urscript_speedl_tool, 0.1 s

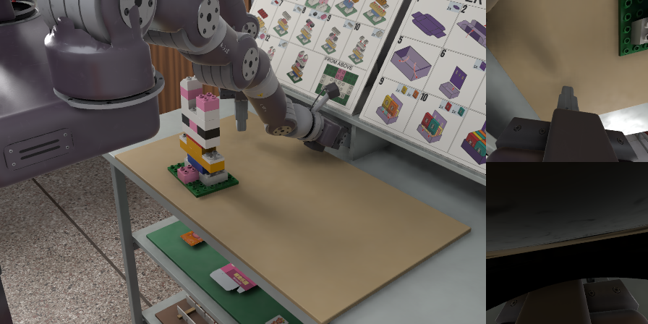R 235 618 1182, 76 47 46, -52 1 85, 52. L -9 594 1209, 0 100 0, -99 0 -11, 0. Base. Camera 639, 0 50 87, 100 1 0

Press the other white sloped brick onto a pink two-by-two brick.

speedl(in_tool([0.000, 0.000, 0.000, 0.00, 0.00, 0.00]), a=5) # right
rq_move(118) # right
speedl(in_tool([0.000, 0.000, 0.000, 0.00, 0.00, 0.00]), a=5) # left
rq_move(255) # left
set_base([0.000, 0.000, 0.00])
